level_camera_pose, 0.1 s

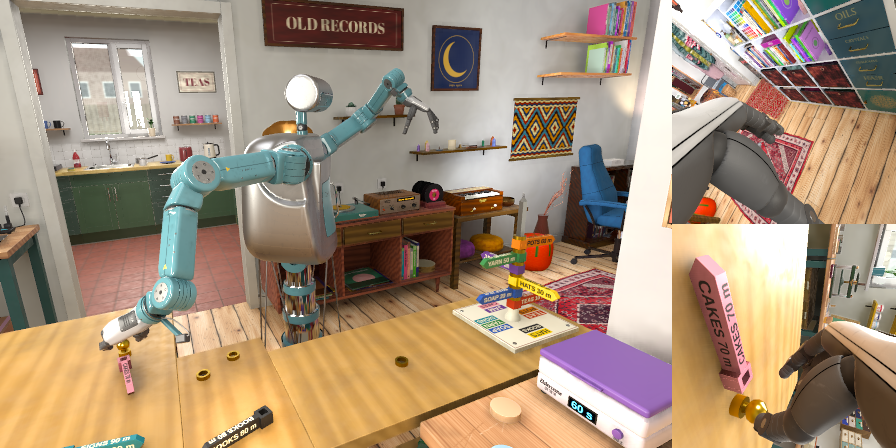R -513 491 821, -40 67 62, -84 0 -54, 29, tips 15 16 124, 15 78 125, 6 43 74. L 328 64 1590, 0 100 0, -99 0 11, 96, tips 15 12 123, 21 -106 124, 4 -106 125. Base. Camera 559, -1 26 97, 100 3 0
R372623455460567562416500446029t500500500i500500500m500500500 L582516647500600500401500511096t500500500i500500500m500500500 B500500500

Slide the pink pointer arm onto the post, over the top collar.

R372625454460567562416500446028t500502500i500498500
